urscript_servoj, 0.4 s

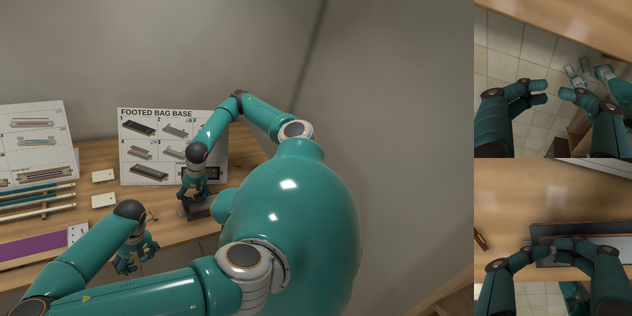R joints 77 57 -77 129 -107 82 44, 327 -133 841, 0 1 -100, -70 -71 -1, 5, tips 0 -13 129, 12 9 130, -12 10 130. L joints 92 68 -89 131 -97 73 -36, 339 177 880, 0 0 -100, -50 -87 0, 14, tips 0 16 129, 12 -15 131, -12 -15 131. Torso joints 469. Base. Camera 20 503 1700, 20 -72 -66, -92 -37 14
servoj([1.3401, 0.9886, -1.3449, 2.2543, -1.8602, 1.4309, 0.7767]) # right
rq_move(244) # right
set_thumb([0.000, -0.013, 0.129]) # right
set_index([0.012, 0.009, 0.130]) # right
set_middle([-0.012, 0.010, 0.130]) # right
servoj([1.5981, 1.1893, -1.5458, 2.2950, -1.6936, 1.2660, -0.6287]) # left
rq_move(227) # left
set_thumb([0.000, 0.016, 0.129]) # left
set_index([0.012, -0.015, 0.131]) # left
set_middle([-0.012, -0.015, 0.131]) # left
set_torso([0.469])
set_base([0.000, 0.000, 0.0000])

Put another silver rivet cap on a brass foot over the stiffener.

servoj([1.3276, 0.9872, -1.3527, 2.2434, -1.8770, 1.4216, 0.7682]) # right
rq_move(250) # right
set_thumb([0.000, -0.011, 0.128]) # right
set_index([0.012, 0.010, 0.130]) # right
set_middle([-0.012, 0.009, 0.130]) # right
set_thumb([0.000, 0.016, 0.130]) # left
